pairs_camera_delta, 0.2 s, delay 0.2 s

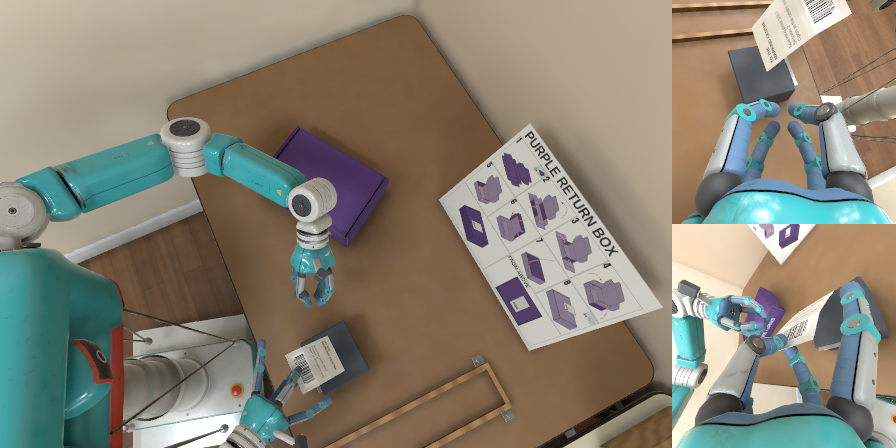R -73 273 760, 51 -57 65, -42 49 76, 0, tips 0 -4 122, 76 0 122, 0 5 122, -83 0 119. L -47 149 844, -2 90 42, -54 35 -77, 18, tips 0 16 123, 15 0 123, 0 -15 123, -15 0 123. Base. Camera 1018, -1 -33 -94

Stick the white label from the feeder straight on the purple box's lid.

R: position x=+0 y=-1 z=-3 rotation rx=-1.0 ry=-0.9 rz=+0.3 thumb thumb_x=+0 thumb_y=+10 thumb_z=-6 index index_x=+1 index_y=+0 index_z=-1 middle middle_x=+0 middle_y=-15 middle_z=-9 ring ring_x=-2 ring_y=+0 ring_z=-1 | L: position x=+0 y=+0 z=+0 thumb thumb_x=+0 thumb_y=+0 thumb_z=+0 index index_x=+0 index_y=+0 index_z=+0 middle middle_x=+0 middle_y=+0 middle_z=+0 ring ring_x=+0 ring_y=+0 ring_z=+0 | base forward=+0 left=+0 turn_left=+0.0
